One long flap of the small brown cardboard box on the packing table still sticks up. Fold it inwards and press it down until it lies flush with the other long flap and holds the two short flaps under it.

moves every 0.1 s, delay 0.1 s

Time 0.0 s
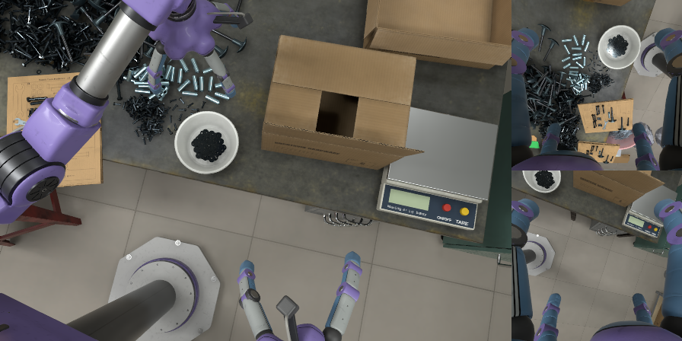C581 R520654219515590541581513443195t500390679i609500679m500609679r391500679 L468696342500600500567500426195t500610679i610500679m500390679r390500679

hold
Rt500509504i495500502m500495502r505500502
Rt500544512i477502509m500477509r523501509
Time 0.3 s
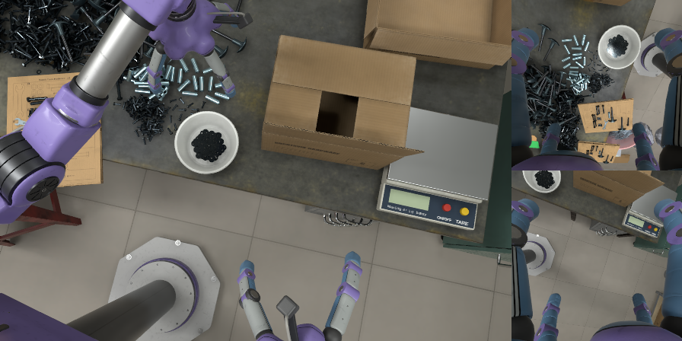C581 R520654219515590541581513443195t500393680i609500679m500609679r391500679 L468696342500600500567500426195t500610679i610500679m500390679r390500679

Rt500582508i450504512m499450512r550502512
Rt500606487i441505509m499441509r559503509
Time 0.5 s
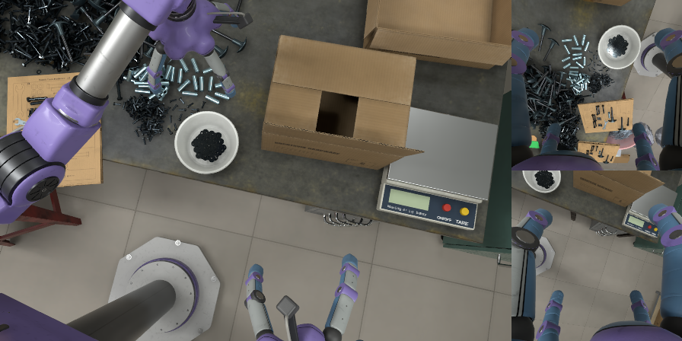C581 R520654219515590541581513443131t500437691i587502688m500587688r413501688 L468696342500600500567500426195t500610679i610500679m500390679r390500679

Rt500588472i446503502m499446502r554503502
Ri469501499m500469499r531502499
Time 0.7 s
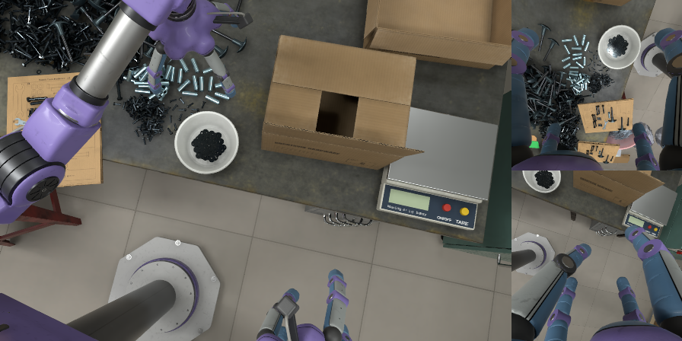C581 R520654219515590541581513443024t500506676i550505692m499549692r451503692 L468696342500600500567500426195t500610679i610500679m500390679r390500679

Rt500518488
Rt500510492i493500499m500493499r507500499
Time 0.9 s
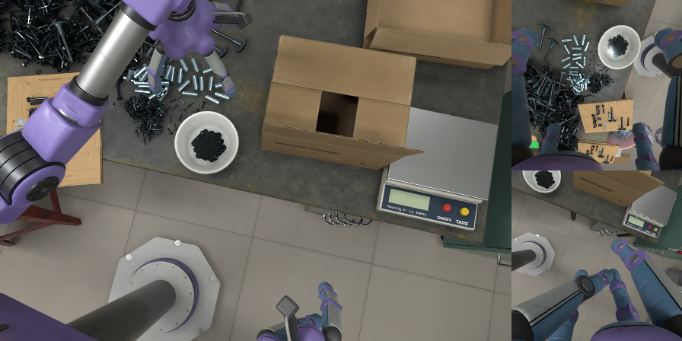C581 R520654219515590541581513443000t500523664i537505690m499537690r463504690 L468696342500600500567500426195t500610679i610500679m500390679r390500679

hold
R504503508501499500500t500504497
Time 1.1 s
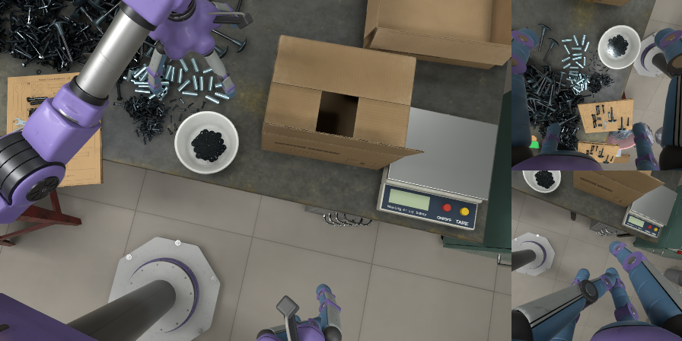C581 R520654219515590541581513443000t500527662i534505690m499535690r466504690 L468696342500600500567500426195t500610679i610500679m500390679r390500679

R511507520503497501500t500501499
R518511532505495502500t500501499r501500500
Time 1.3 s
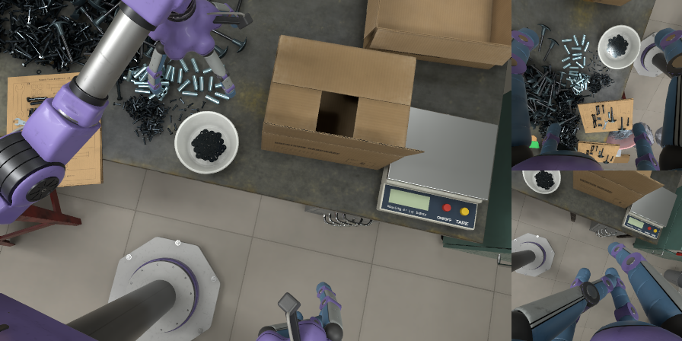C581 R522656223514589543582514445000t500527662i533505690m499536690r467504690 L468696342500600500567500426195t500610679i610500679m500390679r390500679

R522515539507495503500
R522519542507495503500t500504496
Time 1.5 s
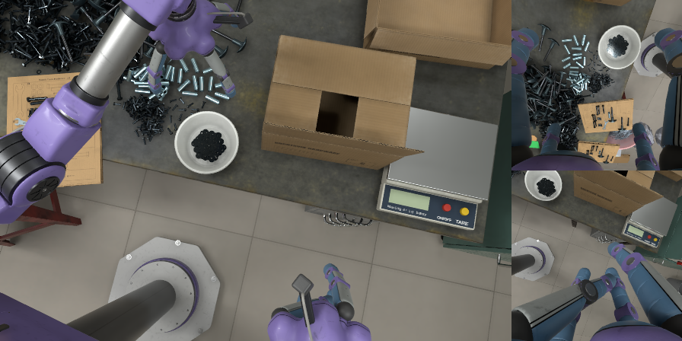C581 R526659231510588547584518449000t500526662i533505690m499535690r468504690 L468696342500600500567500426195t500610679i610500679m500390679r390500679

R523523543507496503500
R522526541507497503500
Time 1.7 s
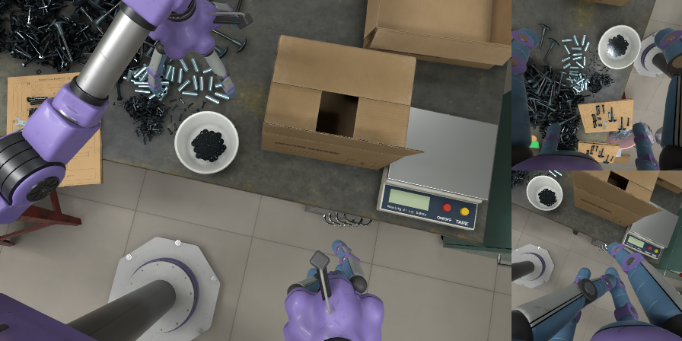C581 R531664240506586552585523452000t500527661i533505690m499535690r468504690 L469696342500600500567500426195t500610679i610500679m500390679r390500679

R521528539507497503500t500502498
R520530538507498503500
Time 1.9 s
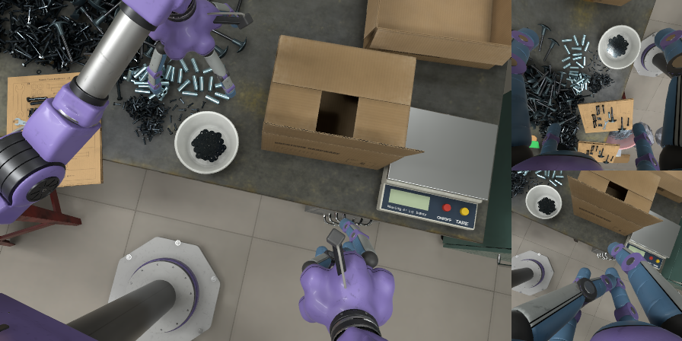C581 R535670248502583555585528456000t500527661i533505690m499535690r468504690 L468696342500600500567500426195t500610679i610500679m500390679r390500679

R519533536506499503500t500502499
R518536534505500503500
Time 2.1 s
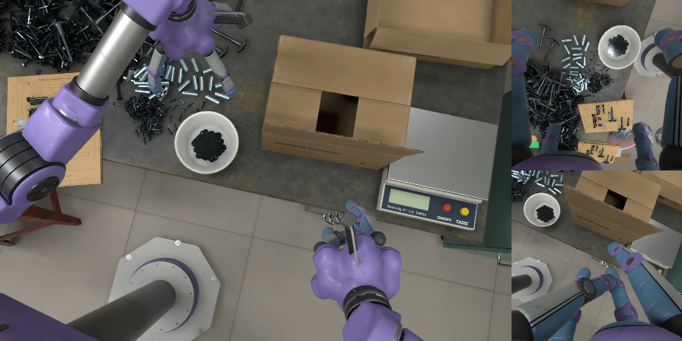C581 R539676256499581559585532458000t500526662i533505690m499535690r468504690 L468696342500600500567500426195t500610679i610500679m500390679r390500679

R517539532505500503500t500504496
R515542529504501503500
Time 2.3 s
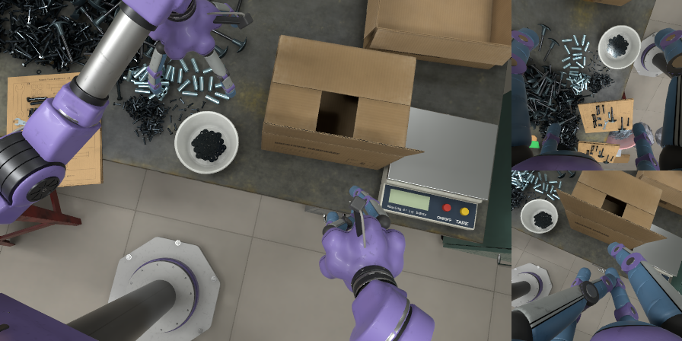C581 R543685263496579562584536460000t500527662i533505690m499535690r468504690 L469696342500600500567500426195t500610679i610500679m500390679r390500679

R514543526504502503500
R513545525504502503500t500502498
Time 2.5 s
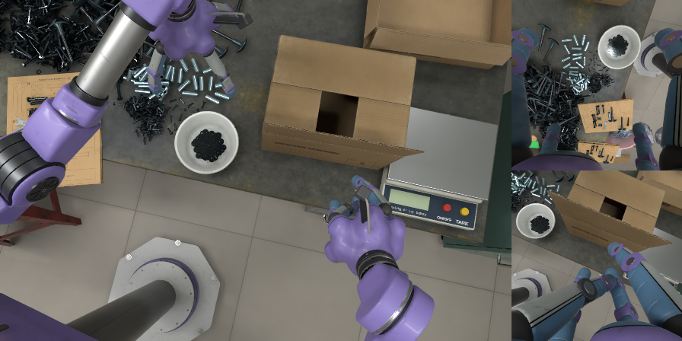C581 R546694269495577564583539460000t500527661i533505690m499535690r468504690 L468696342500600500567500426195t500610679i610500679m500390679r390500679

R511547522503502502500t500501499
R508548519502502502500
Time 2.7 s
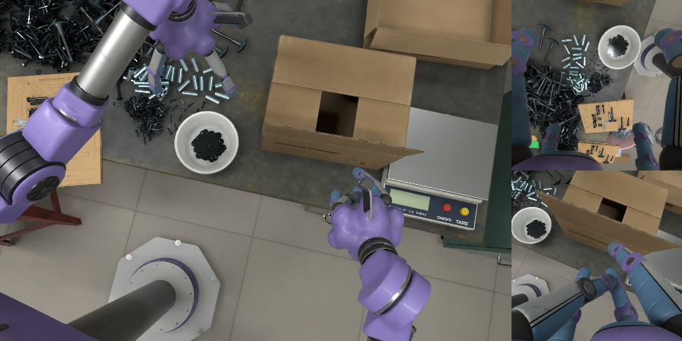C581 R548704273494575565582542460000t500526662i533505690m499535690r468504690 L468696342500600500567500426195t500610679i610500679m500390679r390500679

R507549518502502502500t500501499
R506546514502502502500t500501499
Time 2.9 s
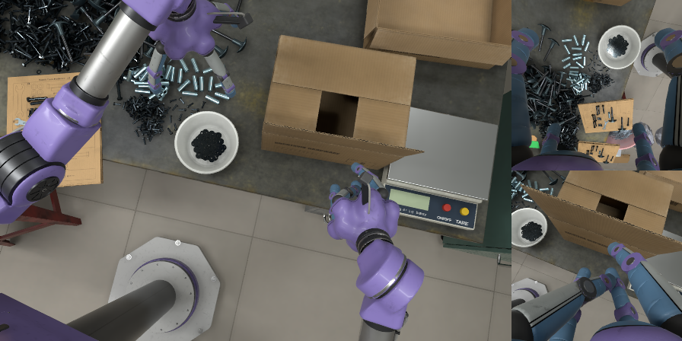C581 R549714277493574566580544459000t500526662i533505690m499535690r468504690 L468696342500600500567500426195t500610679i610500679m500390679r390500679

R504541510501502502500
R502528506500502501500
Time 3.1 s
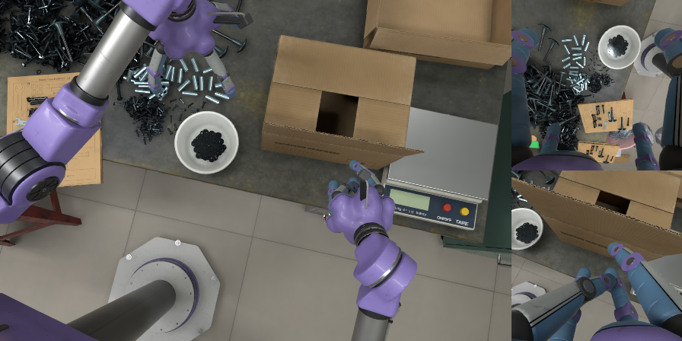C581 R550723280493574567579545459000t500526662i533505690m499535690r468504690 L468696342500600500567500426195t500610679i610500679m500390679r390500679

R501512503
hold
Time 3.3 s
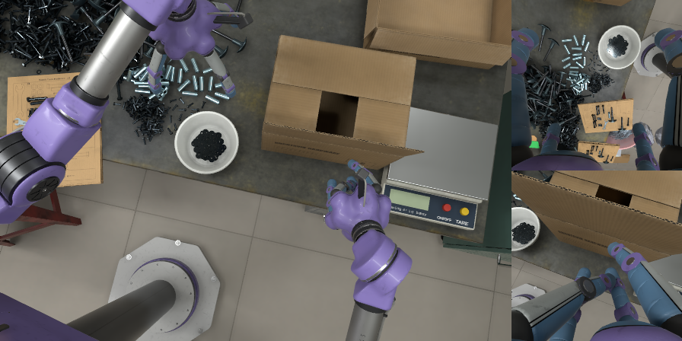C581 R551726280493574567579546458000t500526662i533505690m499535690r468504690 L468696342500600500567500426195t500610679i610500679m500390679r390500679

hold
R500500501
R499499511501500501500
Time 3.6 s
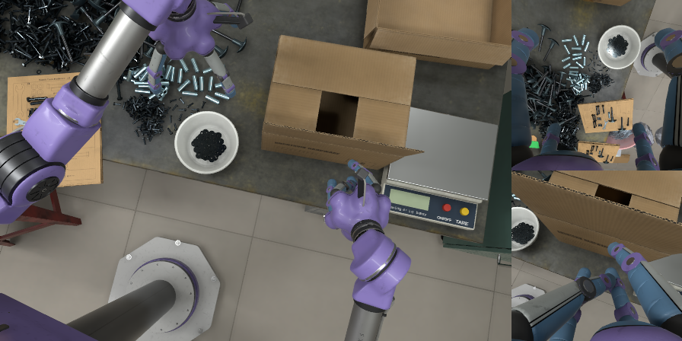C581 R551726280493574567579545458000t500526662i533505690m499535690r468504690 L468696342500600500567500426195t500610679i610500679m500390679r390500679

R499498523501499501500
R499495533502498501500
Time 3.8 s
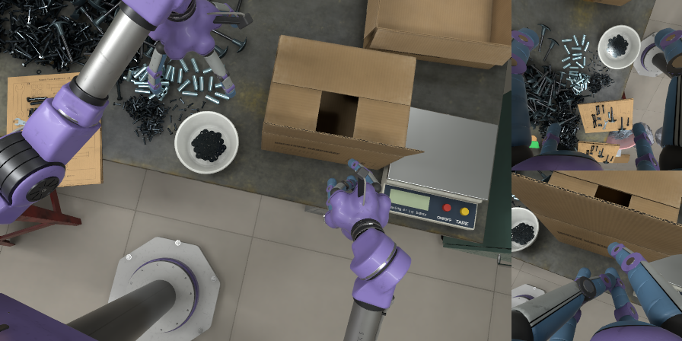C581 R551726283492573568578547459000t500526662i533505690m499535690r468504690 L468696342500600500567500426195t500610679i610500679m500390679r390500679

R500494537502498501500
R502494539502499501500
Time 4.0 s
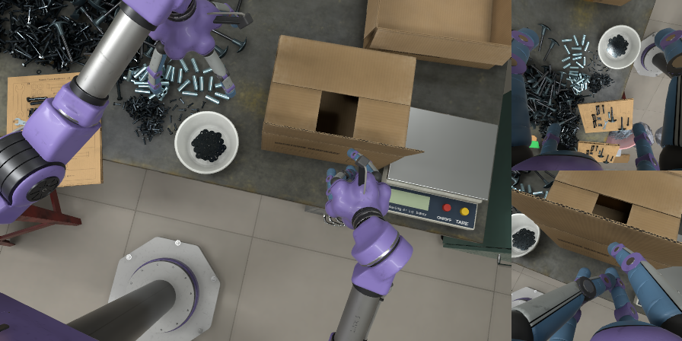C581 R550725290490572569579548461000t500526662i533505690m499535690r468504690 L468696342500600500567500426195t500610679i610500679m500390679r390500679

R504496540502499501500
R504501540502498500500
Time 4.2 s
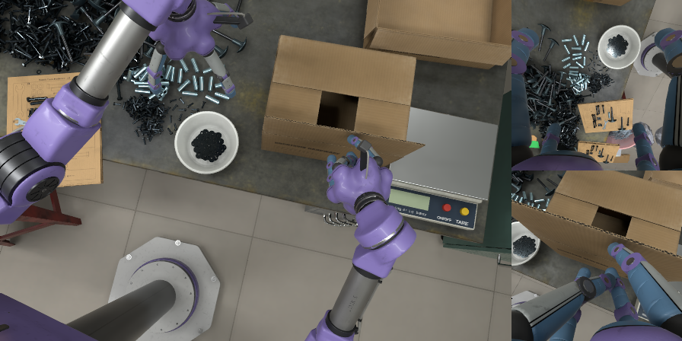C581 R551723299489571570578549462000t500526662i532505690m499535690r468504690 L468696342500600500567500426195t500610679i610500679m500390679r390500679

R505506539502498500500
R505513537502499500500
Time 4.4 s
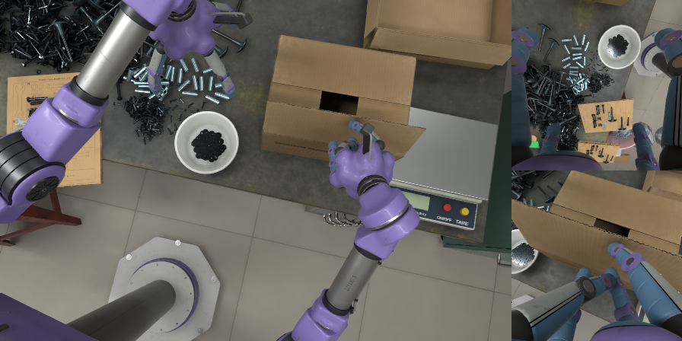C581 R552724307487570570579550465000t500526662i532505690m499535690r468504690 L468696342500600500567500426195t500610679i610500679m500390679r390500679

R505517535502499500500
R504521530
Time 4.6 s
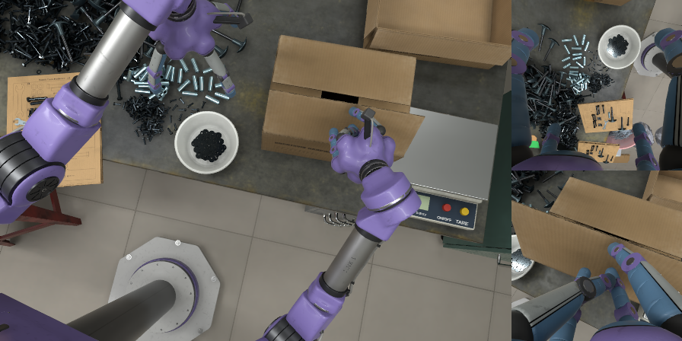C581 R553727315485569571579551466000t500526662i532505690m499535690r468504690 L468696342500600500567500426195t500610679i610500679m500390679r390500679

R504523525501500500500m500497499
R503523518501500500500m500496499
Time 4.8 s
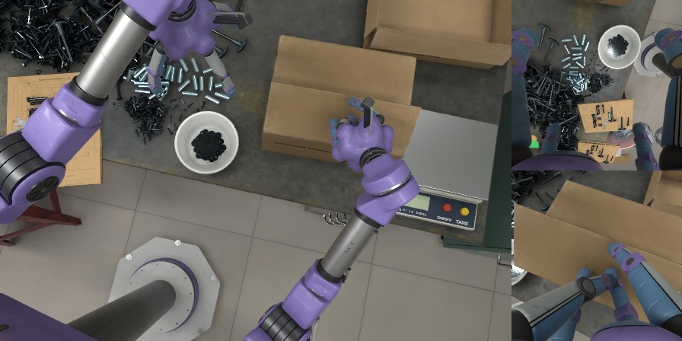C581 R553731321485569571579552467000t500526662i532505690m499535690r468504690 L468696342500600500567500426195t500610679i610500679m500390679r390500679

R503519512
R502516507m500498500
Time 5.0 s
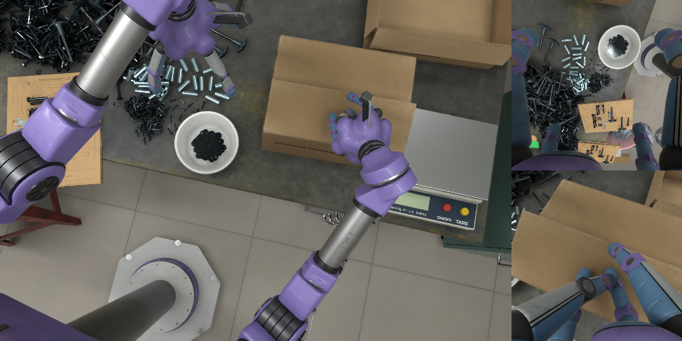C581 R554736325484568571579552468000t500526662i532505690m499534690r468504690 L468696342500600500567500426195t500610679i610500679m500390679r390500679

R501514506
R501514503
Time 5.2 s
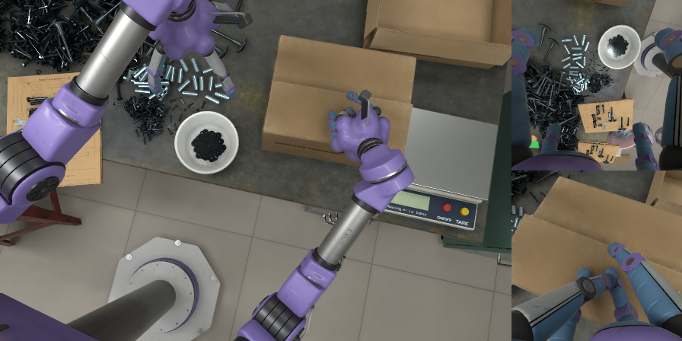C581 R554739326484568572579552468000t500526662i532505690m499535690r468504690 L468696342500600500567500426195t500610679i610500679m500390679r390500679

R501512501
hold
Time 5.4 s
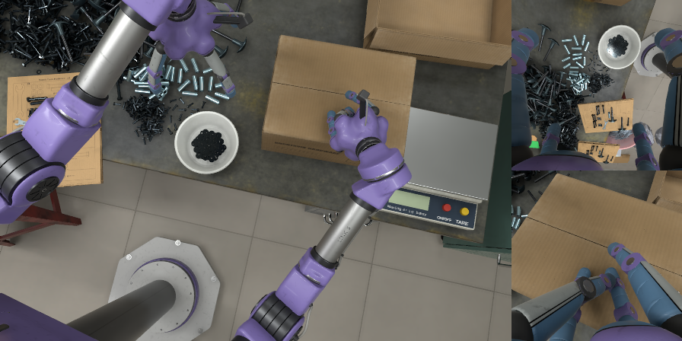C581 R554741327484568572579552468000t500525662i532505690m500533690r469503690 L468696342500600500567500426195t500610679i610500679m500390679r390500679

hold
R500506500500500501500r498502500
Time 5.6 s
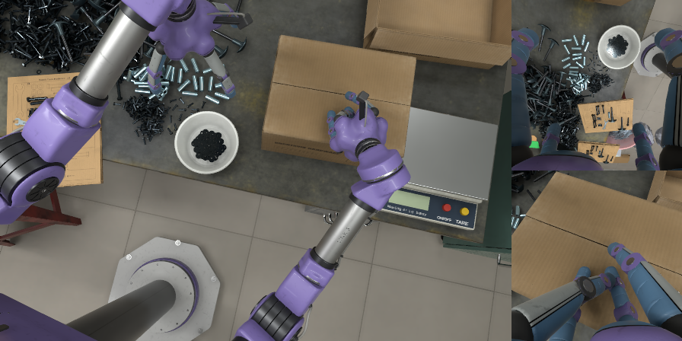C581 R554741327485568572579552468000t500525663i532505690m501532690r470502689 L468696342500600500567500426195t500610679i610500679m500390679r390500679

Rt500501499m498500499r497503500
Rm497500499
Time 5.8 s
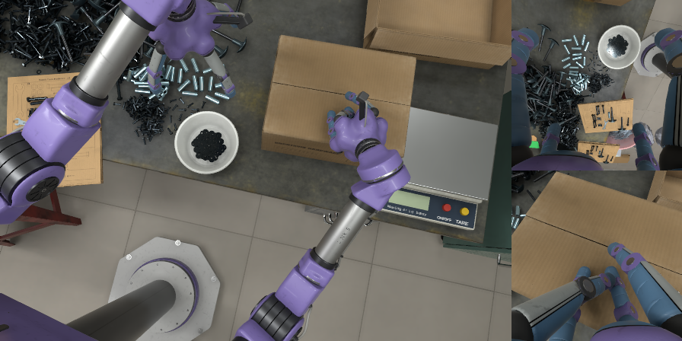C581 R555742326484568572579552468000t500525663i532505690m501532689r470502689 L468696342500600500567500426195t500610679i610500679m500390679r390500679

R500502500
R500489498t500501499m496498499r495504501
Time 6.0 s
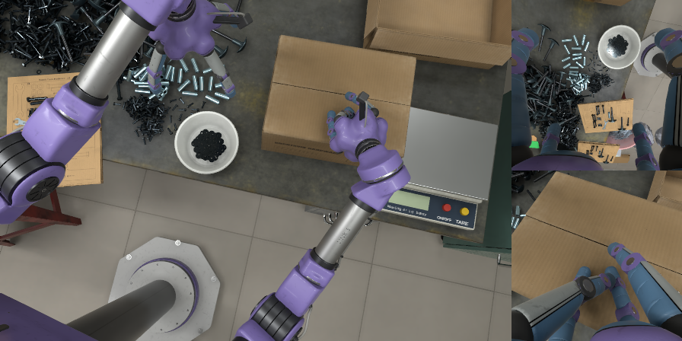C581 R554742327484568572579552468000t500525662i532505690m501532689r471502688 L468696342500600500567500426195t500610679i610500679m500390679r390500679

R499473494t500501499m496499500
R496458486500501499500t500501499m499499500r498501501
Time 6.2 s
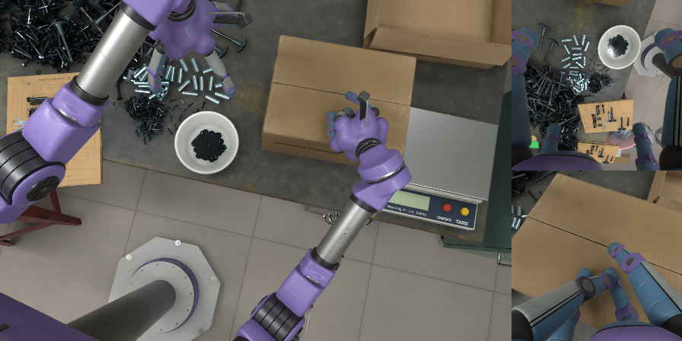C581 R554737326484568572579552468000t500526662i532505690m498533689r467505689 L468696342500600500567500426195t500610679i610500679m500390679r390500679

R493455476499501499500t500502498m501500500r501499500
R491458467498501499500t500501499m501499500r502498500
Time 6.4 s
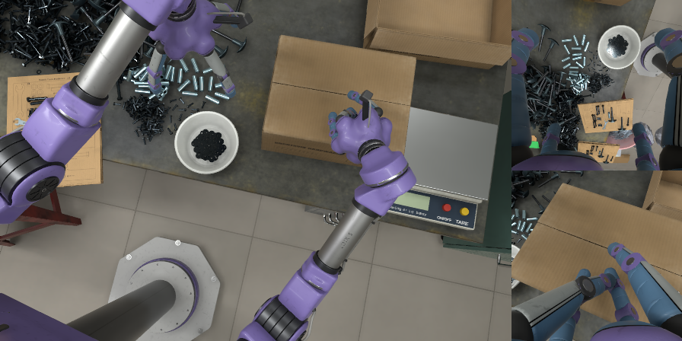C581 R553727321486568572579551467000t500526662i532505690m499533689r466505690 L468696342500600500567500426195t500610679i610500679m500390679r390500679

R490464460498502500500
R488470455498502500500
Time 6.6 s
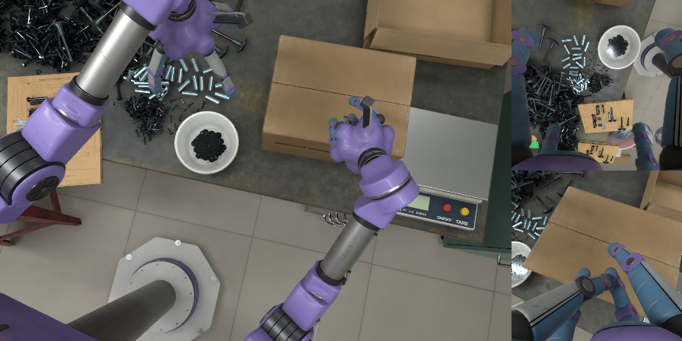C581 R551719313488569571579550465000t500526662i532505690m499534689r467504690 L468696342500600500567500426195t500610679i610500679m500390679r390500679

R487476453497501500500t500502499m500498500
R488481457497501499500
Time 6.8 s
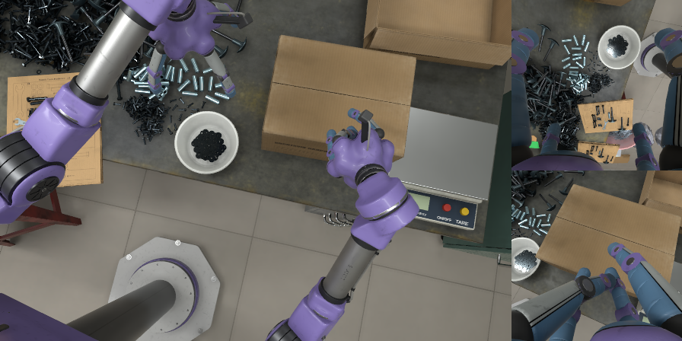C581 R548714303489570570579549463000t500526662i532505690m499534690r468503690 L468696342500600500567500426195t500610679i610500679m500390679r390500679

R490487464t500501499
R494493478t500503497m500498500
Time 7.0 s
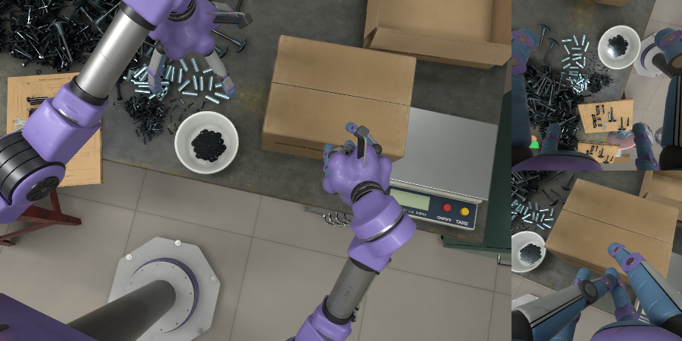C581 R546711295491571570579548461000t500526662i532505690m499535690r468503690 L468696342500600500567500426195t500610679i610500679m500390679r390500679

R498498491499500501500t500504497
Rt500502498m500497500
